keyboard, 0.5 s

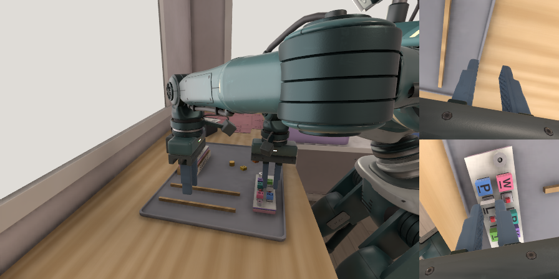R 165 327 565, 0 100 0, -97 0 22, 17. L -45 268 460, 0 100 0, -23 0 -97, 28. Base. Camera 390, 0 33 94, 100 0 0

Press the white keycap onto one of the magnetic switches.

R> d1 f5 x17
